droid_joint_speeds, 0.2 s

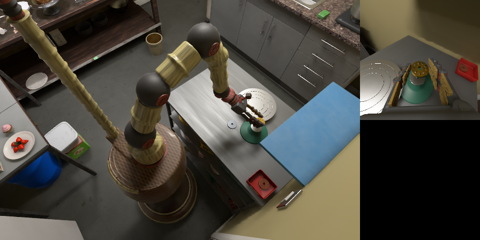R joints 11 28 32 106 72 -53 152, 556 -314 149, 24 -82 -53, -91 -38 17, 52. Torso joints 329. Base. Camera -89 -377 1146, 32 35 -88, 66 -75 -6

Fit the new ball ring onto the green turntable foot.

[0.00, 0.07, 0.05, -0.05, -0.09, -0.01, 0.08, 0.67, 0.000, 0.000, 0.000, 0.00]
